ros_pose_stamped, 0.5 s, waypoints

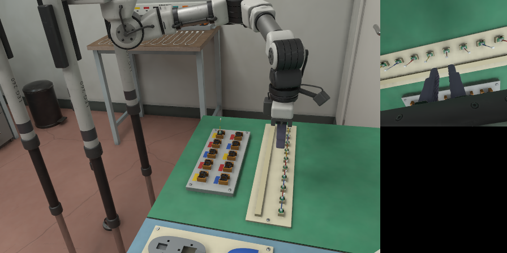R 734 -213 888, 0 1 -100, 0 -100 -1, 18. Base. Camera 752 -934 1346, -29 82 -50, 95 29 -8
pose: {position: {x: 0.7337, y: -0.2126, z: 0.8879}, orientation: {x: -1.000, y: 0.000, z: 0.000, w: 0.003}}
gripper: {position: 0.0179}
base: {forward: 0.0000, left: 0.0000, turn_left: 0.000}

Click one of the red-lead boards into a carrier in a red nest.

pose: {position: {x: 0.7480, y: -0.2235, z: 0.8862}, orientation: {x: -1.000, y: 0.000, z: -0.004, w: 0.002}}
base: {forward: -0.0002, left: 0.0001, turn_left: 0.000}
